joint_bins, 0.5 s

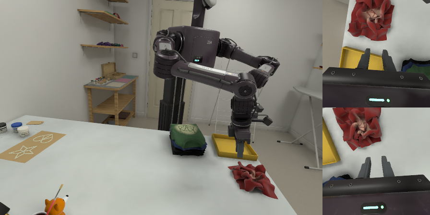R joints 71 32 -83 76 -72 -12 85, 556 -124 172, 9 16 -98, 71 -70 -5, 25. L joints 73 23 -92 95 -72 -26 132, 471 21 171, 20 -9 -97, -42 -91 0, 29. Torso joints 827. Base. Camera 871 -714 548, -80 50 -34, 51 86 7

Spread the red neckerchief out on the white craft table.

115 107 120 91 150 126 111 58 111 110 118 96 154 119 107 66 128 128 128 128
